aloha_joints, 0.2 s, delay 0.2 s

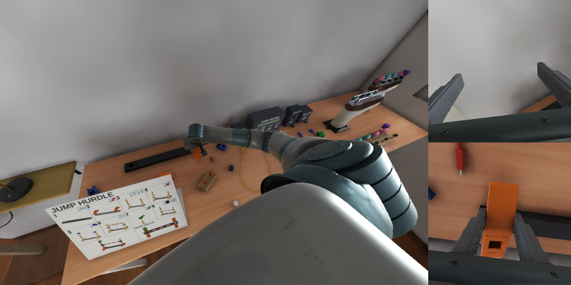R joints 33 36 -54 109 -151 90 -113, 582 -229 68, 33 -8 -94, 24 97 0, 46. L joints 0 54 60 123 -74 77 -23, 455 493 616, 83 -54 -13, -55 -82 -16, 128. Torso joints 825. Base. Head -34 53. Camera 115 -40 783, 50 -34 -80, -56 -83 0
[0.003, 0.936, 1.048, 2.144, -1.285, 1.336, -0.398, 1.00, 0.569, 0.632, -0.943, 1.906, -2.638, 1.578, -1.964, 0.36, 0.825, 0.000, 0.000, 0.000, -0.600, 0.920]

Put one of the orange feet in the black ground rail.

[0.003, 0.936, 1.048, 2.144, -1.285, 1.336, -0.398, 1.00, 0.556, 0.639, -0.953, 1.910, -2.673, 1.553, -1.962, 0.28, 0.825, 0.000, 0.000, 0.000, -0.598, 0.919]
